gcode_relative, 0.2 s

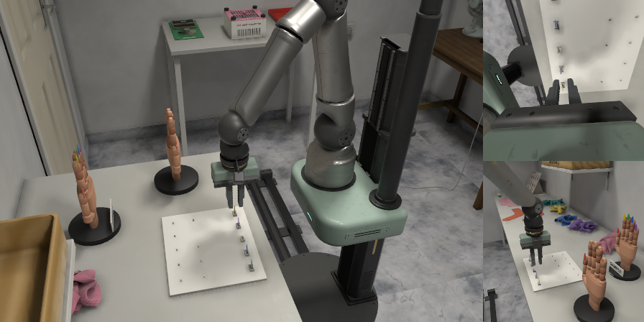R 362 128 90, -1 0 -100, 100 -3 -1, 16. Camera 561 989 841, -20 -79 -58, -97 24 0

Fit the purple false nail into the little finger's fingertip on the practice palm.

G91 G1 X-4.5 Y6.4 Z-13.3 A0.1 B-0.1 C0.0 S15.5
